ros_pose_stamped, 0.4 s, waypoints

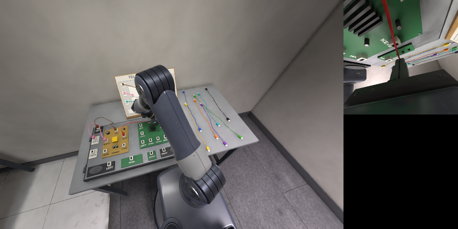R 457 43 92, -15 -69 -71, 98 -20 0, 1. Base. Head -15 51. Camera 14 134 722, 61 -16 -78, -26 -97 0
pose: {position: {x: 0.4569, y: 0.0435, z: 0.0915}, orientation: {x: 0.716, y: 0.584, z: -0.298, w: 0.240}}
gripper: {position: 0.0013}
base: {forward: 0.0000, left: 0.0000, turn_left: 0.000}
head: {pan: -0.262, tilt: 0.889}

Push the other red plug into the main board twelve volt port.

pose: {position: {x: 0.5188, y: 0.0482, z: 0.0935}, orientation: {x: 0.676, y: 0.630, z: -0.282, w: 0.260}}
gripper: {position: 0.0000}
base: {forward: 0.0001, left: 0.0000, turn_left: 0.000}
head: {pan: -0.261, tilt: 0.888}
